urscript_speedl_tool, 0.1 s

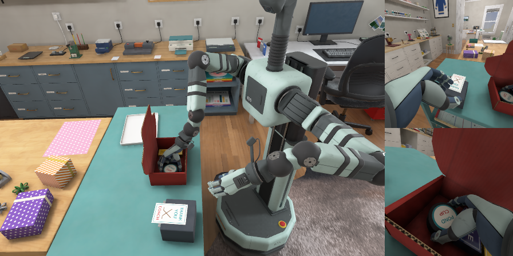R -122 763 706, 1 90 -44, -100 1 0, 70, tips 12 0 105, 20 83 106, 5 83 106, -8 36 47. L 55 576 480, -48 69 54, 76 2 65, 32, tips 12 -17 105, 18 -61 105, 3 -62 105, -10 -62 102. Base. Camera 788, -2 60 80, 100 4 0

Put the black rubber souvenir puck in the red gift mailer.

speedl(in_tool([0.020, 0.000, -0.040, 0.00, 0.00, 0.00]), a=5) # right
rq_move(32) # right
set_thumb([-0.002, -0.013, 0.008]) # right
set_index([0.000, 0.000, 0.000]) # right
set_middle([0.000, 0.000, 0.000]) # right
set_ring([0.000, 0.000, 0.000]) # right
speedl(in_tool([0.057, -0.051, 0.047, 0.02, -0.11, 0.13]), a=5) # left
rq_move(153) # left
set_thumb([0.000, 0.000, 0.000]) # left
set_index([0.000, 0.000, 0.000]) # left
set_middle([0.000, 0.000, 0.000]) # left
set_ring([0.000, 0.000, 0.000]) # left
set_base([0.000, 0.000, 0.00])
